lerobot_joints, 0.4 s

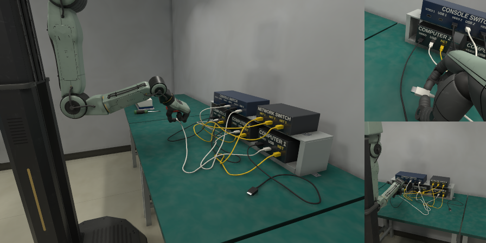R joints 8 -10 117 26 -73 -4, 497 69 885, -3 38 -93, 100 5 -1, 2, tips 23 40 128, 24 69 130, 8 54 76, -13 52 67. Torso joints 720. Base. Camera 216 -923 1211, 28 91 -30, 95 -30 -2
{"j1.pos": 8.1, "j2.pos": -9.9, "j3.pos": 116.8, "j4.pos": 25.5, "j5.pos": -73.3, "j6.pos": -3.5, "grip.pos": 2, "thumb_x.pos": 22.6, "thumb_y.pos": 40.4, "thumb_z.pos": 127.6, "index_x.pos": 24.4, "index_y.pos": 69.4, "index_z.pos": 130.5, "middle_x.pos": 8.2, "middle_y.pos": 53.8, "middle_z.pos": 75.7, "ring_x.pos": -13.3, "ring_y.pos": 52.0, "ring_z.pos": 67.0, "t1.pos": 720.5, "forward.pos": 0.0, "left.pos": 0.0, "turn_left.pos": 0.0}

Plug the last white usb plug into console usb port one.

{"j1.pos": -6.6, "j2.pos": -9.1, "j3.pos": 120.7, "j4.pos": 1.4, "j5.pos": -69.6, "j6.pos": 31.6, "grip.pos": 0, "thumb_x.pos": 24.2, "thumb_y.pos": 50.5, "thumb_z.pos": 122.8, "index_x.pos": 26.3, "index_y.pos": 59.4, "index_z.pos": 125.3, "middle_x.pos": 8.2, "middle_y.pos": 53.8, "middle_z.pos": 75.6, "ring_x.pos": -13.3, "ring_y.pos": 52.0, "ring_z.pos": 66.9, "t1.pos": 720.5, "forward.pos": -0.1, "left.pos": 0.0, "turn_left.pos": 0.0}
